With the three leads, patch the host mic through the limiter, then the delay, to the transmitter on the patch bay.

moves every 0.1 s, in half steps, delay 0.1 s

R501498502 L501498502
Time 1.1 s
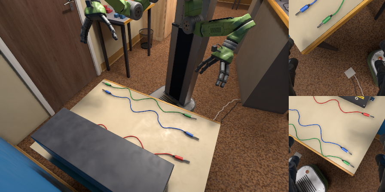C547 R444585418509580440400507494126t518426647i518574647m482574647r482426647e480581500 L576624392458584466463518591126t518574647i518426647m482426647r482574647e568594478

B503501504
B512504514
B524509529
B536513542
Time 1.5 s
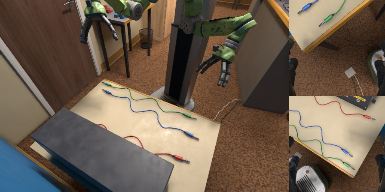C547 R446584414511579440401507491126t518426647i518574647m482574647r482426647e479581497 L578623391459584464460519590126t518574647i518426647m482426647r482574647e568594477

B544516553
B550519559
B551520562
B550519560
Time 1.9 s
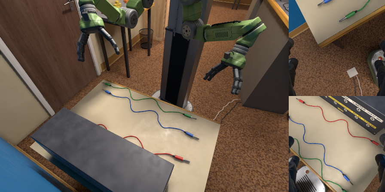C547 R453585378520580443403508476126t518426647i518574647m482574647r482426647e474581470 L586624376465584459447518583126t518574647i518426647m482426647r482574647e565594462

B544517554
B536514544
B526510532
B515505518
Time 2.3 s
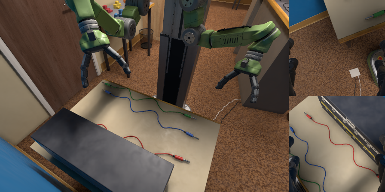C547 R467585344528580447408507461126t518426647i518574647m482574647r482426647e473581435 L599624363472584454435518574126t518574647i518426647m482426647r482574647e563594443

hold
hold
hold
hold
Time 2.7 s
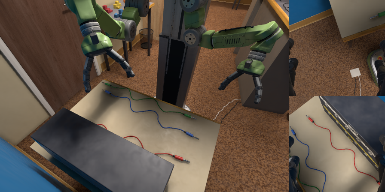C547 R468584343529580447408507460126t518426647i518574647m482574647r482426647e473581433 L600623364472584454434518573126t518574647i518426647m482426647r482574647e563594442

hold
hold
hold
hold
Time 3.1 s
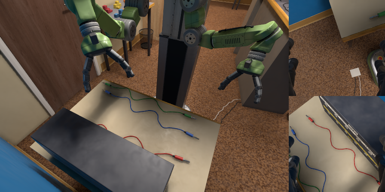C547 R468585342529580447408507460126t518426647i518574647m482574647r482426647e473581432 L600624363472584454434518573126t518574647i518426647m482426647r482574647e563594442

hold
hold
R488512513507512496500 L488484476488502505500t500497500i500503500m500503500r500497500
R476528521517526492500 L475470446475502508500t500492500i500509500m500509500r500491500
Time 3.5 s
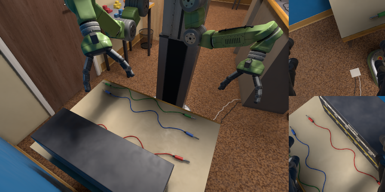C547 R467585344528580448407509463126t518426647i518574647m482574647r482426647e473581433 L599622362471582451434519573126t518573647i518427647m482427647r482573647e564594442

R466538526526540488500 L461452419462502513500t500488500i500512500m500512500r500488500
R464540528530548487500 L456436408452502516500t500490500i500511500m500511500r500489500
R465540530532554488500 L454422407447502519500t500492500i500511500m500511500r500489500
R467538531532556490500 L455414412447500521500t500494500i500511500m500511500r500489500
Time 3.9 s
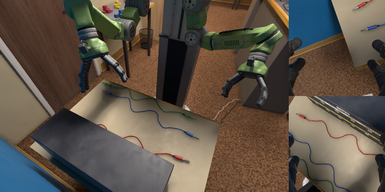C547 R460593348522587455402521493126t518426647i518574647m482574647r482426647e472582434 L591612345463565433433531567105t518561647i518440647m482440647r482560647e566596442

R468534529529558491500 L458406416446498523500t500495500i500511500m500511500r500489500
R470532527529558493500 L465398422446496523500t500494500i500511500m500511500r500489500
R470532527526560495500 L471392428446492525500t500493500i500511500m500511500r500489500
R472532528526560496500 L478388434445490527500t500492500i500511500m500511500r500489500
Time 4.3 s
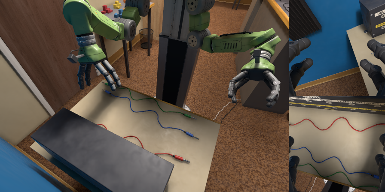C547 R453600355511594468411524538126t518426647i518574647m482574647r482426647e473582435 L582592327457530415426542552084t518553647i518453647m482453647r482547647e569598442

R473532530523562500500 L489382441444486531500t500491500i500512500m500512500r500488500
R473530530520562501500 L500380446445480535500t500491500i500512500m500512500r500488500
R473528530518562503500e507494504 L512388454449476538500t500491500i500512500m500512500r500488500
R475528533517562505500e507490506 L523400459454472542500t500491500i500512500m500512500r500488500
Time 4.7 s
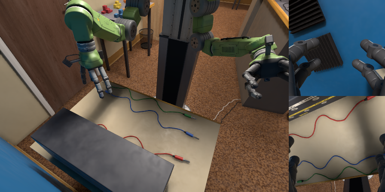C547 R447607361501598480437516576126t518426647i518574647m482574647r482426647e474582436 L580567314465488407412538528059t518542647i518467647m482467647r482533647e573601440

R477528533517562507500e507494506 L536418464462468544500t500488500i500507500m500507500r500493500
R477528533514564510500e507496506 L544436466469466546500t500488500i500506500m500506500r500494500
R475526533511564511500 L549458470477464548500t500487500i500504500m500504500r500496500
R476530537511564513500 L551478470483462549500t500496499i500508498m500508498r500492498
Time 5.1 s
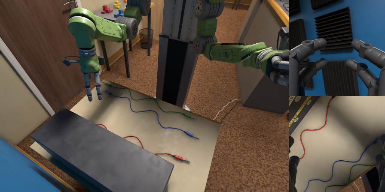C547 R442613368489599494478504597126t518426647i518574647m482574647r482426647e475581437 L588550306495458409401512500035t518528647i518477647m482477647r482523647e576603435

R476532537509564515500 L547502471491462549500t500487495i500522492m500522492r500478492
R476532537508562517500 L543520472497462549500t500497499i500503499m500503499r500497499
R475532539506556518500 L532544473508464550500t500490498i500508497m500508497r500492497
R477532539504550518500 L521566475515466552500t500503503i500489504m500489504r500511504
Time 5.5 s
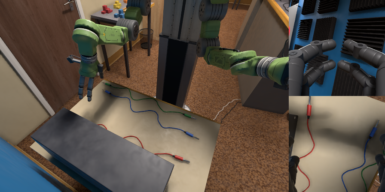C547 R435621377478597509528498596126t518426647i518574647m482574647r482426647e476585439 L600553299537461416408474472012t518517645i518489644m482489644r482511644e578602425

R481530534502540515500 L502590476525468552500t500503502i500491503m500491503
R483524526501528511500 L483606479534470550500r500509503
R490514516500516506500 L460614485541476548500
L443616495546482545500
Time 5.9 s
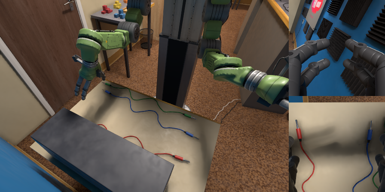C547 R432626382473595515547500588126t518426647i518574647m482574647r482426647e477588441 L599572295560492421427455449023t518520647i518481646m482481646r482519647e576600418

L430612506547486541500r500501500
L422604514546490539500
L413594523546494537500
L407588531547496533500
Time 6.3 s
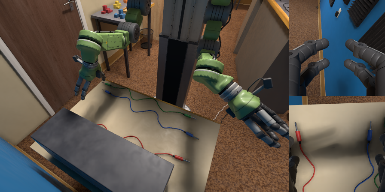C547 R432626382472595515549500587126t518426647i518574647m482574647r482426647e477588441 L584597296563534431445458428024t518520647i518480647m482480647r482520647e571597410

L401578538546498531500
L399570546544500530500
L397560553542502530500
L395552559542504528500
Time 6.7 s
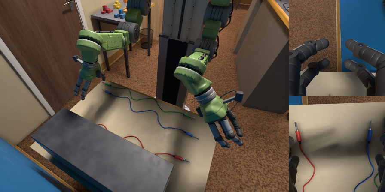C547 R432626382472595515549500587126t518426647i518574647m482574647r482426647e477588442 L563614305553566447452472417024t518520647i518480647m482480647r482520647e565593404

L394544565542504528500
L395536567540504527500
L404528568537504524500
L415518562534504521500
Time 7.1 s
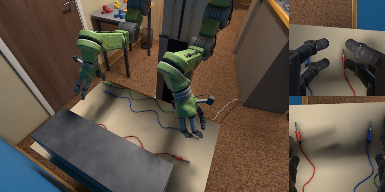C547 R432626382472595515548500587126t518426647i518574647m482574647r482426647e477588442 L540623319538587469453489412024t518520647i518480647m482480647r482520647e559589401

L432512554526502517500
L450506541520502511500
L475502522511500507500
L492498508
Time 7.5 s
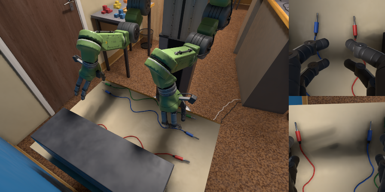C547 R432626382473595515548500587126t518426647i518574647m482574647r482426647e477588442 L526626330529594484452499412024t518520647i518480647m482480647r482520647e555585400

hold
hold
hold
hold
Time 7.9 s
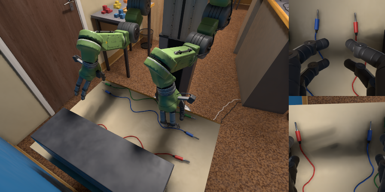C547 R432626382473595515548500587126t518426647i518574647m482574647r482426647e477588442 L526626330528595484452500412024t518520647i518480647m482480647r482520647e555585399

L503498503
R501498504
L503498503
hold
hold
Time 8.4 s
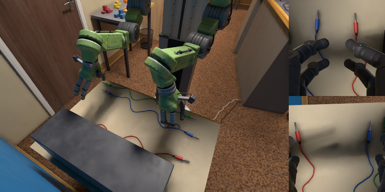C547 R432626383473595515549500587126t518426647i518574647m482574647r482426647e477588442 L526626330528595484452500412024t518520647i518480647m482480647r482520647e555585400

hold
R489504487507500506500 L503506482497496489500
R477514471515498514500 L504514460492492477500
R466536458522498520500 L506536438487490470500
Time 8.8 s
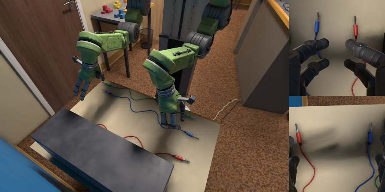C547 R430627381470594518548499587126t518426647i518574647m482574647r482426647e477588440 L527627328533593484454501411024t518520647i518480647m482480647r482520647e554585398

R459558452523498523500 L508560423484490467500
R464570457518498519500 L508576432485490471500
R475570469513498514500 L507578448488492476500
R488560484508498510500 L506568470490496485500
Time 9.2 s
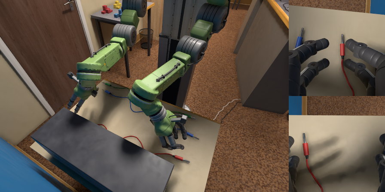C547 R422639372458585532548491587126t518426647i518574647m482574647r482426647e474585427 L528640313554582479461502408024t518520647i518480647m482480647r482520647e545583388

R495550495502498507500 L503552488492498492500
R495546495 L502530501
R493544488 L501510502
R493544488500500500500
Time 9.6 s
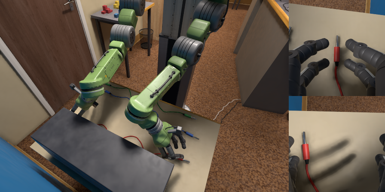C547 R420651369454582534548490587126t518426647i518574647m482574647r482426647e472581419 L529649310559577477463501407024t518520647i518480647m482480647r482520647e540581383

R498540493
R501526502
R506510510
R509502521
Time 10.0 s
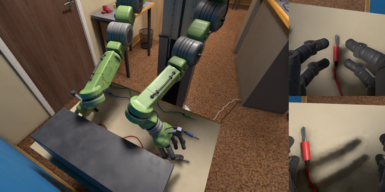C547 R419657368454582535548490587126t518426647i518574647m482574647r482426647e471578415 L529650310559577477463501407024t518520647i518480647m482480647r482520647e540581383

R512496524
R514498526
R514498526
R512498526
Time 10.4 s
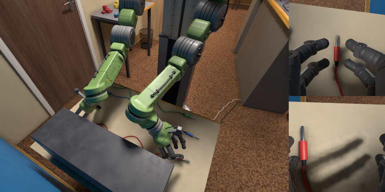C547 R421658372454582534548490587126t518426647i518574647m482574647r482426647e473584421 L529649310559577477463500407024t518520647i518480647m482480647r482520647e540581383

R511496521
R507486514
R502478507500500500500t500503500i500497500m500497500r500503500
R500474500t500508500i500492500m500492500r500508500
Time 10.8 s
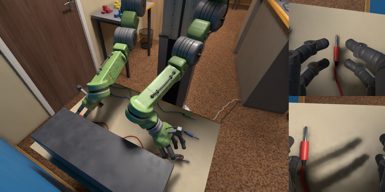C547 R423656375454582534548490587126t518426647i518574647m482574647r482426647e475588426 L529649310559577477463500407024t518520647i518480647m482480647r482520647e540581383

R500476500t500512500i500488500m500488500r500512500
R501480502t500510500i500489500m500489500r500511500
R501482502t500508500i500489500m500489500r500511500
R500480500499498504500t500506500i500489500m500489500r500511500
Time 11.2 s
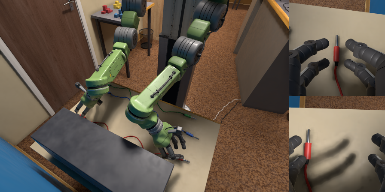C547 R423652375454582534548490587105t518439647i518560647m482560647r482440647e475588427 L529649310559577477463500407024t518520647i518480647m482480647r482520647e540581383

R501480498498498506500t500505500i500489500m500489500r500511500
R501484498498498506500t500506500i500489500m500489500r500511500
R499488496497496505500t500507500i500489500m500489500r500511500
R498492493497496505500t500508500i500489500m500489500r500511500
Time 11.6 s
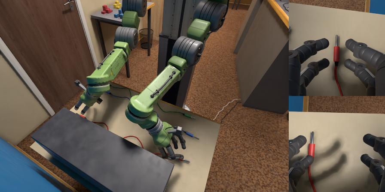C547 R423648374451581532547493588084t518447647i518547647m482547647r482453647e476589428 L529649310559577477463500407024t518520647i518480647m482480647r482520647e540581383

R497494489498498506500t500508500i500489500m500489500r500512500
R495496486498498506500t500509500i500488500m500488500r500512500
R495498486498496506500t500509500i500488500m500488500r500512500
R497500487497496505500t500510500i500487500m500487500r500512500
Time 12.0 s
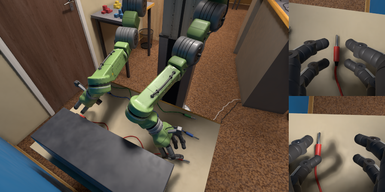C547 R422648371447579530545496589059t518458647i518533647m482533647r482467647e477588427 L529649310559577477463500407024t518520647i518480647m482480647r482520647e540581383

R495498486t500512500i500493500m500493500r500507500
R495498486499498504500t500512500i500494500m500494500r500506500
R495500486499498504500t500513500i500496500m500496500r500504500
R495502486t500505499i500491498m500491498r500509498
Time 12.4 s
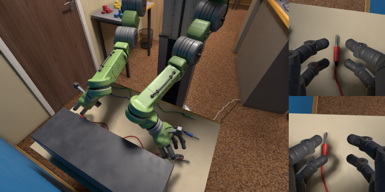C547 R420648368444578528543498590035t518472647i518523647m482523647r482477647e476587424 L529649310559577477463500407024t518520647i518480647m482480647r482520647e540581383

R493502486498500501500t500513495i500478492m500478492r500523492
R493500486t500504499i500496499m500496499r500504499
R495500486499498502500t500500501i500507502m500507502r500493502
R495500486499498502500
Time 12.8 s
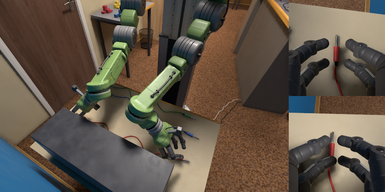C547 R419648364443578528543499590013t518482645i518511644m482511644r482489644e476584421 L529649310559577477463500407024t518520647i518480647m482480647r482520647e540581383

R495502488t500498501
hold
hold
hold
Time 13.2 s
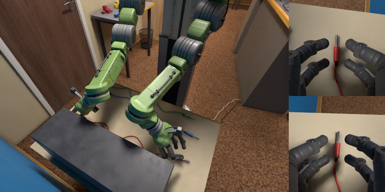C547 R418649362443577527542500591025t518479646i518520647m482520647r482480647e475581417 L529649310559577477463500407024t518520647i518480647m482480647r482520647e540581383

R501496502
hold
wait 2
L501496502
hold
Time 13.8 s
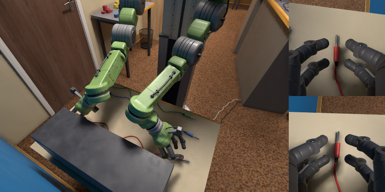C547 R418649362443577527542500591025t518479646i518520647m482520647r482480647e475581417 L529649310559577477463500407024t518520647i518480647m482480647r482520647e540581383

hold
L501498504
hold
R501500504499498502500
R500500508499494502500
R500500508500492500500
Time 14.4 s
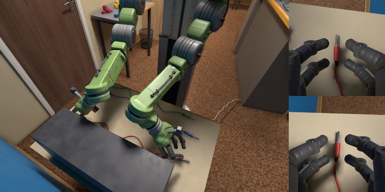C547 R418649362442577526541500591025t518479646i518520647m482520647r482480647e475583419 L529649310559577477463500407024t518520647i518480647m482480647r482520647e540581383

hold
hold
hold
hold
